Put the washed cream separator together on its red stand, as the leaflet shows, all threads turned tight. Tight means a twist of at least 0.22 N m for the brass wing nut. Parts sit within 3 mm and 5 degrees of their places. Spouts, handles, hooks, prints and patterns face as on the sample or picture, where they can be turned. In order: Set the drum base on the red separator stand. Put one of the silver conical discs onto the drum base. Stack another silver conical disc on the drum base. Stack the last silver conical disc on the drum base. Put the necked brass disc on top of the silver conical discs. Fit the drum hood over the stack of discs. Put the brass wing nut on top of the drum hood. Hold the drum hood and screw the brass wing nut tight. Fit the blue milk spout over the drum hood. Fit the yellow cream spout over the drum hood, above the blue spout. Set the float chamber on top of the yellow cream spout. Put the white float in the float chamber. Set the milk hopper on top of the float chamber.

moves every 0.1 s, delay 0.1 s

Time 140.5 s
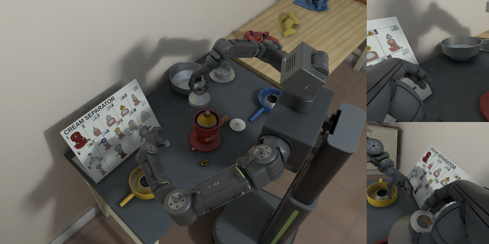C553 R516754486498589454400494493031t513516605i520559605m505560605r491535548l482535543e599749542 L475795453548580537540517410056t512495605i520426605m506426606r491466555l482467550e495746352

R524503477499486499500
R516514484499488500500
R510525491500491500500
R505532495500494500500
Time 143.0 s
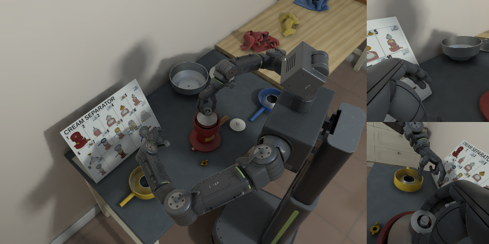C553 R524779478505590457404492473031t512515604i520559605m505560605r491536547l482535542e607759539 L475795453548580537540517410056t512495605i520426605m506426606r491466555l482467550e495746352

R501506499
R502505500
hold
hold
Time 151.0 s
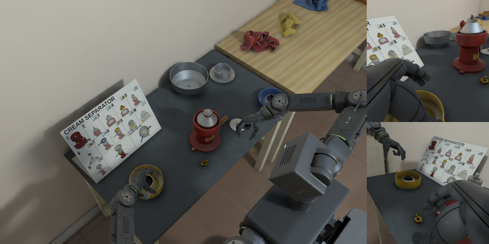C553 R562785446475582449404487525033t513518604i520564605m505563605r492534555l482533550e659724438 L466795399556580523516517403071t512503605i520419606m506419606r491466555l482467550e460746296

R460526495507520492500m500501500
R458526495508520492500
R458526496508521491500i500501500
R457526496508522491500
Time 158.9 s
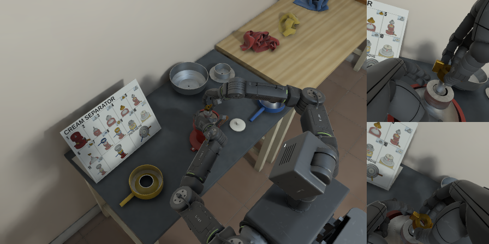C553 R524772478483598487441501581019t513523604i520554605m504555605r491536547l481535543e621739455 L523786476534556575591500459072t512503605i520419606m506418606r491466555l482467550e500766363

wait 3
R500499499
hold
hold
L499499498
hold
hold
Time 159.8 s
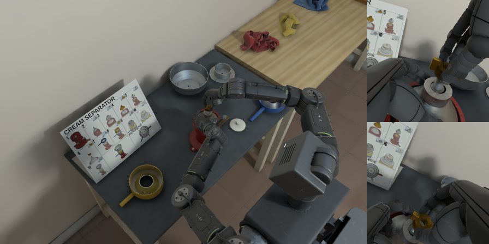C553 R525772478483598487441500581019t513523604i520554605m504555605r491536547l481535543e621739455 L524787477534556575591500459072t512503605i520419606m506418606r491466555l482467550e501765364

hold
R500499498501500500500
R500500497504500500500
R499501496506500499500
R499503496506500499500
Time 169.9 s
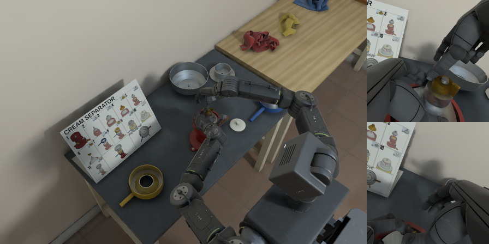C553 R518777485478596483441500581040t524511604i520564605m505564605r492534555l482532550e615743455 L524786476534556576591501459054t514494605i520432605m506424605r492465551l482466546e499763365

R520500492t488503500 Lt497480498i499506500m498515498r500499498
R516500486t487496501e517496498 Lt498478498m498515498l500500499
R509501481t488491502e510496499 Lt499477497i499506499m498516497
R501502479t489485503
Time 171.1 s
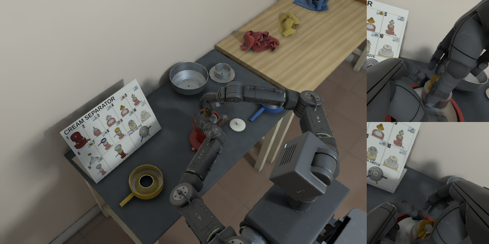C553 R521777477478596484441500581045t511507605i520564605m505564605r492534555l482532550e620743454 L524786476533556576591501459050t514492605i520433605m506425605r492464548l481465543e499762364

Lt497476496i499508499m499518497
Rt500507500 Lt497479497i499507499m499515498
R499500499t500507500 Lt496482498i499506499m499514498
Rt500507500 Lt496484498i499505500m498515498
Rt500508499
Rt500508499 Lt496482498i499507500
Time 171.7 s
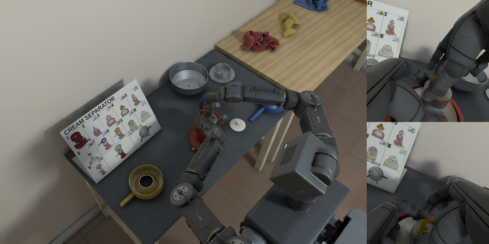C553 R521777477478596484441500581040t513511605i520564605m505564605r492534555l482532550e620743454 L524786476533556576591501459051t514492605i520432605m507425605r492464547l481465543e499762365

Rt500508499 Lt496480497i499508499m498517497
R499499500t500508499 Li499509499
Rt500508499
R498499500t500509499 Li499508499
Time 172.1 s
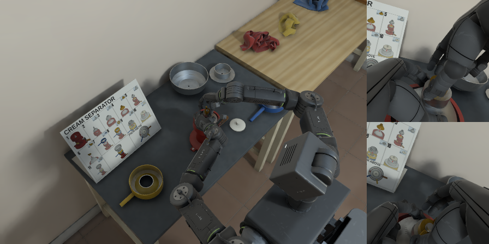C553 R521777477478596484441500581039t513512605i520564605m505564605r492534555l482532550e620743454 L524785476533556576591501459050t514492605i520433606m506425605r492464547l481465543e499762365

R496500501
R494500502t500509499
R493500502t500510499
R492499502
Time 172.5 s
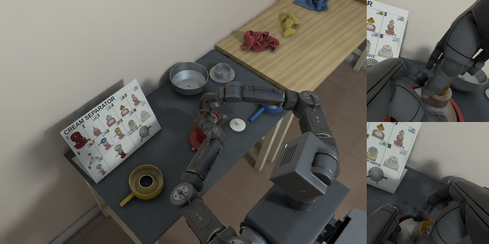C553 R520777477478596484441500581039t514512605i520564605m505564605r492534555l482532550e619743454 L524785476534556576591501459050t514492605i520433606m506425605r492464547l481465543e499762365

R492499503t498511498
R493499504
R494500505t497510498
R494500506t496508499
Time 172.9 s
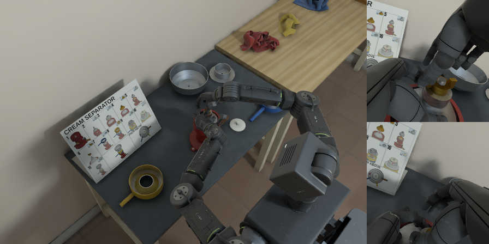C553 R518777478478596484441500581035t515516604i520564605m505564605r492534555l482532550e616743455 L524785476534556576591501459050t514492605i520433606m506425605r492464547l481465543e499762365

R495500507t495506499 Lt495481497i499507499m499516497
R496499508t494505499
R497499507t493503500 Lt495479497i499508499m499517497
R498499507t493501500 Lt495478497
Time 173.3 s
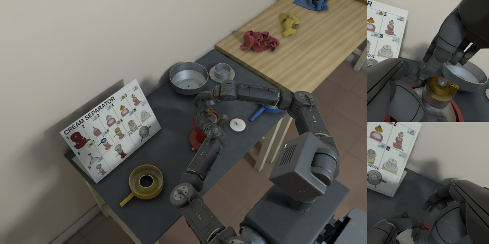C553 R516777480478596484441500581031t515520604i520564605m505564605r492534555l482532550e614744455 L524785476534556576591501459050t514492605i520433605m507425605r492464547l481465543e500762365

R499499508t493500500
R500500508t493500499
R501500509t493501499
R502500509t493502499
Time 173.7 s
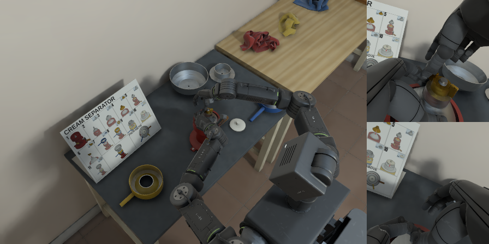C553 R515777482478596484441500581037t514515605i520564605m505564605r492534555l482532550e613743455 L524785476534556576591501459050t513492605i521433605m508425605r492464547l481465543e500762365

R504500510t492504499
R505500510t491505499
R506500510t490506499
R507500509t488508499
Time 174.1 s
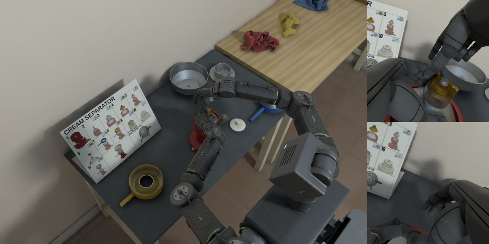C553 R516777484478596484442500581040t517511605i520564605m505564605r492534555l482532550e613743455 L524785476534555576591501459049t513492605i521433605m508425605r492464547l481465543e500762365

R509500509t486509498
R510500509t484511498 Lt496480497i499507499
R511500509t482512497
R500500500500500500500t481513497 L501500501500500500500t496481497i499505499m497515497
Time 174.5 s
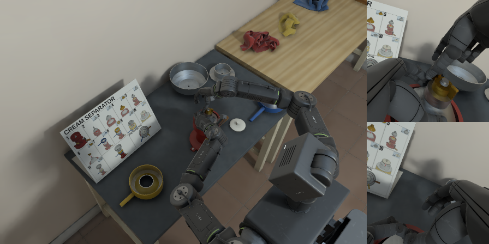C553 R517777485477596484442500581042t521509605i520564605m505564605r492534555l482532550e614743455 L524785476534555576591501459049t513492605i521434605m508426605r492464547l481465543e500762365

Rt480514497
Rt478515496
Rt480515495 Lt499481498m497515498
Rt483515495
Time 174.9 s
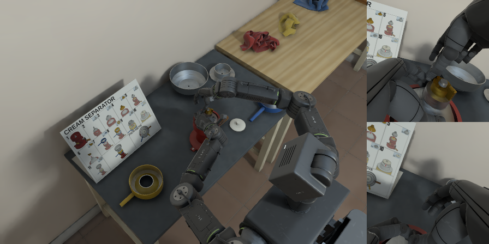C553 R516777484477596484442500582040t514512605i520564605m505564605r492534555l482532550e613744455 L524785476534555576591501459048t511491605i520435605m507426605r492464547l481465543e500762365

Rt484515495
Rt484515495 Lt500488499i500502500m498511499
Rt484515495 L500503500t500491499i500500501m498509499
R505501506501498500500t484516495 Lt500494499i500499500m498508499
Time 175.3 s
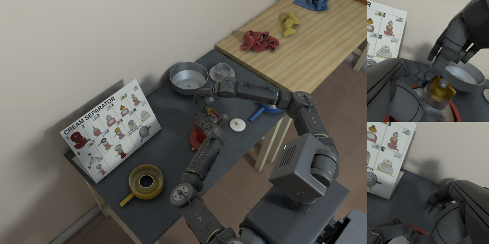C553 R516777484477596484442500582039t513513604i520564605m505564605r492534555l482532550e613744455 L524784476534555576591501458047t511490605i520435605m506426606r492464547l481465543e500762365

R505501507 Lt500495500m498507499
Lm498509499
Lt500492500i499501500m498510499
Rt484517495 Lt500486499i499504500m498513498
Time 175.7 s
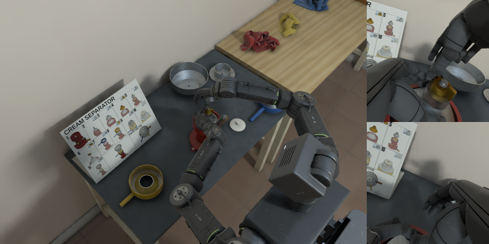C553 R516777484477596484442500581039t513513604i520564605m505564605r492534555l482532550e613744455 L524785476534555576591501458048t512491605i520434605m506426606r492464547l481465543e500762365

Lt501477496i499508499m498517496
Li499508499
Rt483518495 Lt500476495i499511498m498519496
Lt499483497i499507499m498516497
Rt484518494 Lt498489498i500504499m498513498r500500499
L501501501500500500500t498494499i500501500m499511499
Rt485518494
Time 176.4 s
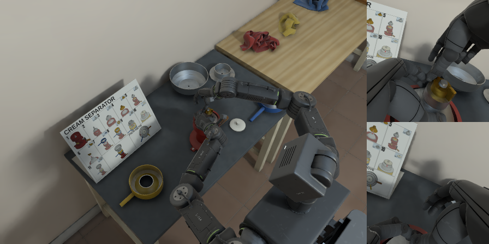C553 R516777484477596484442500581038t513513605i520564605m505564605r492534555l482532550e613744455 L524784476534555576591501458045t513489605i520436605m506426605r492464547l481465543e500762365

Rt486518494
L502501501
R504500506
Rt487518495 L502501501
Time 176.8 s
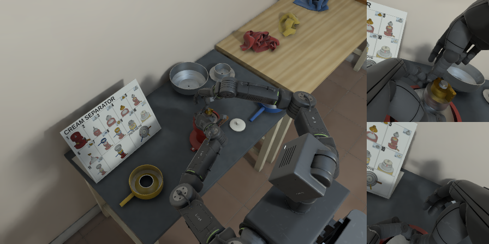C553 R516777484477596484442500581038t513514604i520564605m505564605r492534555l482532550e613744455 L524784476535554576591501458045t512490604i520436605m506427606r492464547l481465543e499762365

L501501501
hold
Rt488518495
R503500504 Lt500495500m499506499
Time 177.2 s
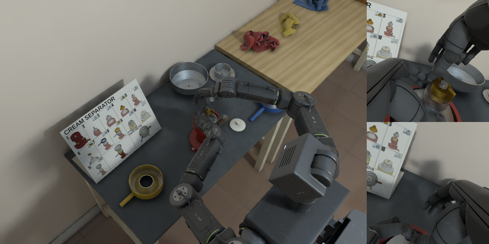C553 R516777484477596484442500581037t513514604i520564605m505564605r492534555l482532550e613744455 L524784476535554576591501458045t512489604i520436605m506428606r492464547l481465543e499762365

R501501499 L501503501t500499500i500499500m500501500
R499498496t489517495 L500502499499499500500t500501500m500499500e495494501
R500491497 L498495494t500502500i500498500m500498500e487487500
R502481499t493511497 L494485486t499502500i500498500m500498500e477482496
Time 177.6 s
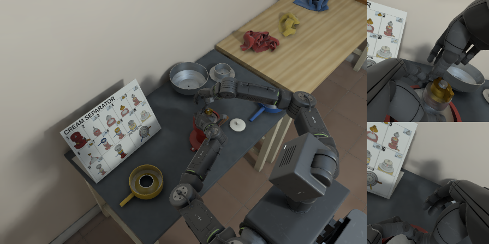C553 R516777483477596484442500581031t509520603i520564605m505564605r492534555l482532550e613744455 L524784476535555576591501458047t513490604i520435605m507426606r492464547l481465543e499762365

R505471502500499500500t495508498 L490474477499501501500t499503500i500497500m500497500e469483488
R510468503500498501500t496503499 L485470470499503501500t500507500i500489500m500493500r500500501l500500501e464485481
R514473503499497502500t506490503 L481474464499507503500t500508500i500489500m499494500r500502505l501502505e460487474
R521482505499495504500t509487503 L475483460499511504500t501506500m499497500r500501504l500501504e456489465
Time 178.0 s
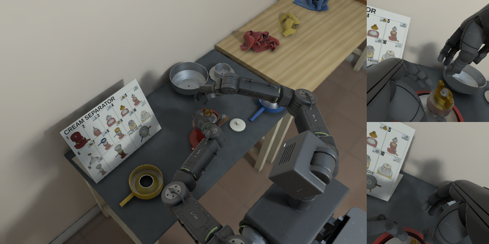C553 R517771484477596484441500581022t503529601i520564605m505564605r492534555l482532550e614741455 L522779471534556576591501458054t512494604i520431605m507423606r492464547l481465543e491757362

R530495509498494506500t508488503 L469495456499515506500m499501499r500502506l500501502e454490457
R541505513497492508500 L464505452499518507500l501501502e453490448
R552512516496490510500 L460511448498520508500i499499500r500501504l501501502e454487441
R560516519496489511500 L457514445498521509500r500500502e457482437
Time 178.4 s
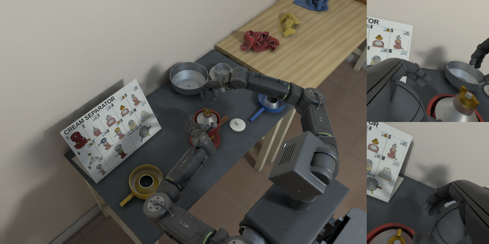C553 R525767487473594480436498577035t512516604i520564605m505564605r492534555l482532550e623739454 L513775458541559570584506446065t513500604i520422605m505421605r492466553l482467547e476754349

R564518520496489512500 L455515443498522509500l500500502e462476437
R564518522496489512500 L454516442498522509500r500500501e467470438
R565519522496489512500 L454517442498523509500e473463443
R563518522496489512500 L454517443498523509500e478454450
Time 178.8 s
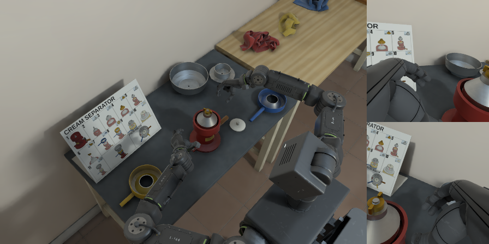C553 R544773493465589472427493568036t512515605i520564605m505564605r492534555l482532550e640738449 L499781441550565558568512428066t513500604i520422605m505421605r492466555l482468549e463747329

R559517520497489512500 L455516443498523509500e484446463
R551514517497490511500 L454515443499522508500
R539510513498492509500 L453515443499521508500e494441481
R527507508499495506500 L453515444499520508500e498449488
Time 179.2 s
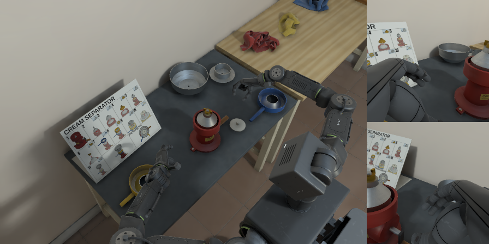C553 R564779500457583463421486560036t512515605i520564605m505564605r492534555l482532550e647738445 L486787422555571543546516413066t513500604i520421605m505421605r492466556l482468550e457733315

L456515446498520509500e500463492
R506501500500499501500 L462513451497518508500e500479492
L471510461498515506500e500492492
L480507472498510504500e500498493
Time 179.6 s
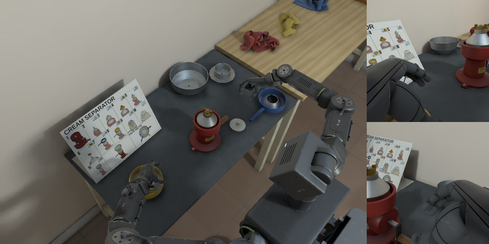C553 R570780502454580461420482557036t512515605i520564605m505564605r492534555l482532550e647739445 L472792406556577530525519405066t513500604i520421605m505421605r492466556l482468550e456720310

L489505484e500501497
R501499499 L495502492499503501500
hold
hold
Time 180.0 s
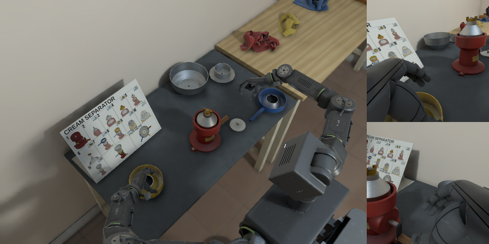C553 R570780502455580460419482556036t512515605i520564605m505564605r492534555l482532550e647740445 L466794399556579524516518403066t513500604i520421605m505421605r492466556l482468550e456719308

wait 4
R500499498
hold
hold
hold
Rt500498500i500503500m500501500r500500501
Rt500491501i499510501m500506501r500498507l500499503
Rt500482500i498516501m499515501r499504528l501499518
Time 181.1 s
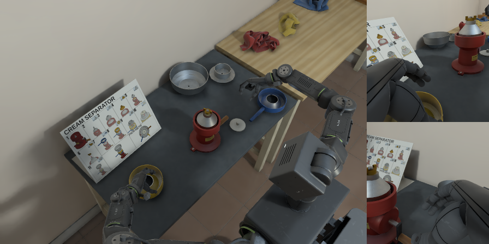C553 R570780502455580460419482557038t512514605i520565606m505565605r492534556l482532550e648740445 L466794398556579523516518403066t513500604i520421605m505421605r492466556l482468550e456719308

Rt501478499i498521499m498521500r497532545l498515537
Rt501482498i498514498m498520499r498554539l494545536
Ri499509498r499546521l492553520
Rr499530503l495538503
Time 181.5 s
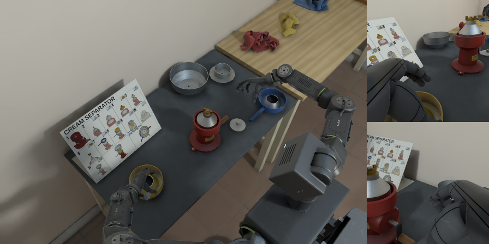C553 R570780502455580460419482557081t513492604i518586605m503587606r490569603l479557591e648740445 L466794398556579523516518403066t513500604i520421605m505421605r492466556l482468550e456719308

Rr500513498l499519494
Rl501508496
Re498506500
Re497512499
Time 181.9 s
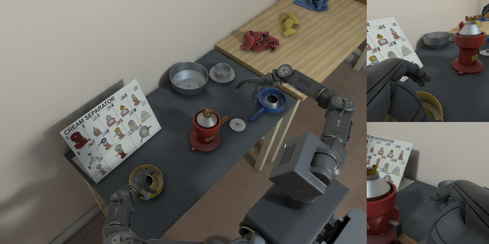C553 R570780502455580460419482557081t513490603i517588605m503590605r490589602l476587586e648740445 L466794398556579523516518403066t513500604i520421605m505421605r492466556l482468550e456719308

R500499498e496519498
Re495523497
Re494526496
Re491530495
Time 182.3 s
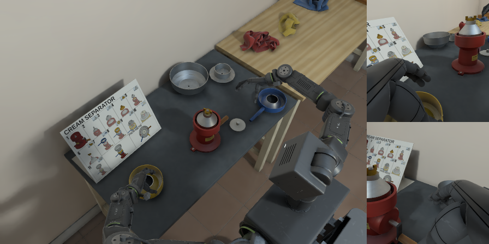C553 R570780502455580460419482556081t513490603i517588605m503590605r490590602l477588586e647744444 L466794398556579523516518403066t513500604i520421605m505421605r492466556l482468550e456719308

Re488531495
Re485533494
R504501500501501500500t500509501i500495501m500495500r500495500l500497502e487528494
R511505502503502498500t500515501i500489501m500489500r500489500l500492504e496518493
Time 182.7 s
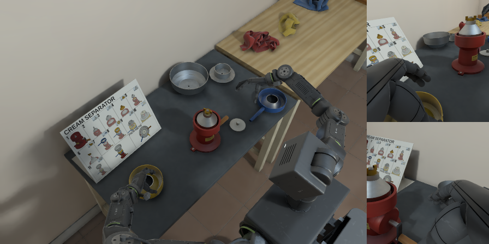C553 R570780502455580460419482556081t513490603i517588605m503590605r490590602l477588586e644753442 L466794398556579523516518403066t513500604i520421605m505421605r492466556l482468550e456719308

R522509505507504496500t500515501i500489500m500488500r500488500l500491504
R534515508511507493500t499512500m500488500r500488500l500491504
R544519511515510491500t499512500i500493499m500488500r500488500l500493502e526501482 L501499499
R550523512517511490500t500513500i500489500m500488500r500488500l500489502e528502479
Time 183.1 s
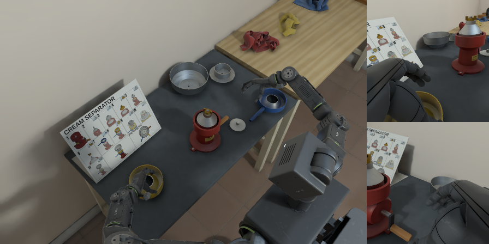C553 R578784504457585469422481559056t513507605i517575605m503576605r490575602l476578591e646757439 L466794398556579523516518403066t513500604i520421605m505421605r492466556l482468550e456719308

R553525514518512489500t500507500i500488500m500488500r500488500l500486501
R554526514519512489500t500504500i500490500m500495500r500495500
R554526515519513489500t500502500m500495500r500495500l500497500
R554526514520513489500t500503500i500499500m500499500l500498500
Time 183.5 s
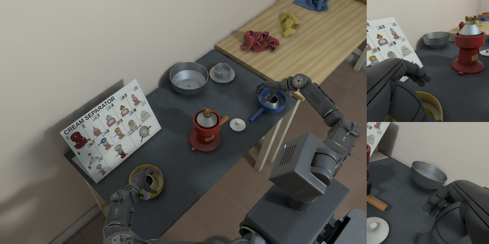C553 R595793510464593492428478565035t512516605i517562605m503564605r490564602l476564592e655758432 L466794399556579523516518403066t513500604i520421605m505421605r492466556l482468550e456719308

R554527514519513488500t501512498i500495499m500496499
R555527514519513488500t500501500i500498500m500499500
R553527514519512489500i500499500m500498500
R549527513517511490500
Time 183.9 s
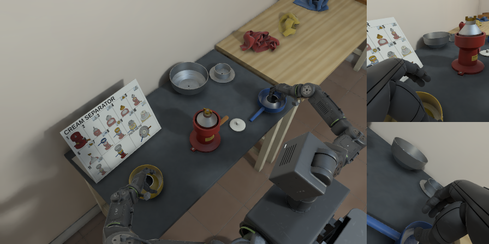C553 R612801515476596516434472570025t513522604i517559605m503561605r490561602l476563592e660762424 L466794399556579523516518403066t513500604i520421605m505421605r492466556l482468550e456719308

R541528511515510491500
R531530508513509492500e497514489
R520531505511507493500
R511529502
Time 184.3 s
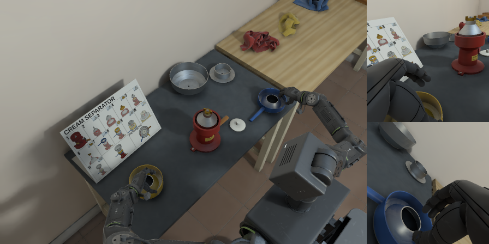C553 R626811520488593534439466572029t512518605i517560605m503560605r490561602l476562592e660767418 L466794399556579523516518403066t513500604i520421605m505421605r492466556l482468550e456719309

R505523501
R501514499501501499500
R500506499
hold
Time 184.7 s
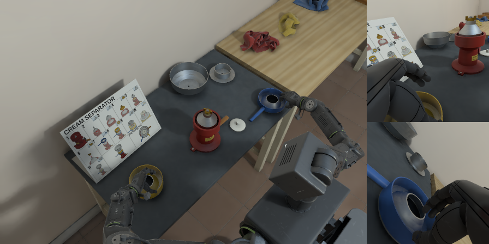C553 R628818521492592538440465572029t512518605i517560605m503560605r490561602l476562592e658771417 L466794399556579523516517403066t513500604i520421605m505421605r492466556l482468550e456719309

hold
hold
R500507499
R500516500
R500524500
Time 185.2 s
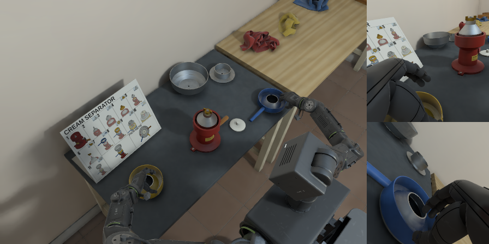C553 R628819520492592538440465572029t512518605i517560605m503560605r490561602l476562592e658771417 L466794399556579523516518403066t513500604i520421605m505421605r492466556l482468550e456719309

R500526500
R500523499
R500518498
R500511498
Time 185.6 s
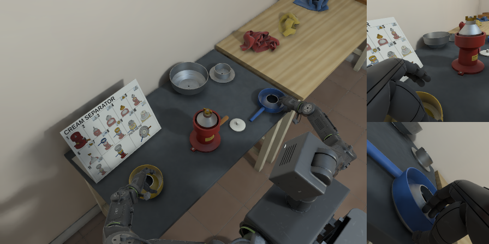C553 R628827521492592538440465572029t512518605i517560605m503560605r490561602l476562592e653775417 L466794399556579523516517403066t513500604i520421605m505421605r492466556l482468550e456719309

hold
hold
hold
hold
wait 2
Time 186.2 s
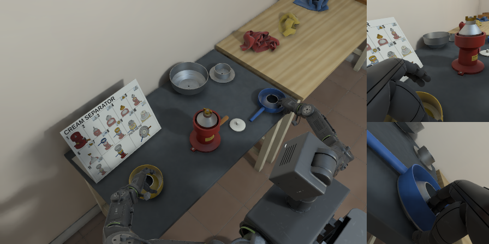C553 R628830521492592538440465572029t512518605i517560605m503560605r490561602l476562592e651777417 L466794399556579523516518403066t513500604i520421605m505421605r492466556l482468550e456719309

R501498500
hold
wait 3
Rt500505500i500495500m500495500r500495500l501496500
hold
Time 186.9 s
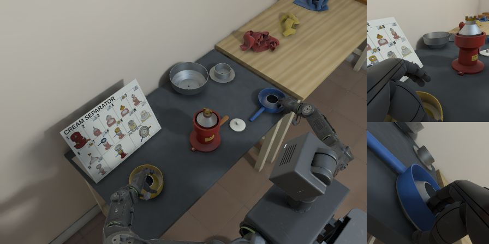C553 R628829521492592538440465572029t512518605i517560605m503560605r490561602l476562592e651777418 L466794399556579523516518403066t513500604i520421605m505421605r492466556l482468550e456719309

Rt500505500m500495500r500495500l500496500
Rt500505500i500495500m500495500r500495500l500496500
Rt500504500i500495500m500495500r500495500l500495500
Rt500505500i500495500m500495500r500495500l500494500
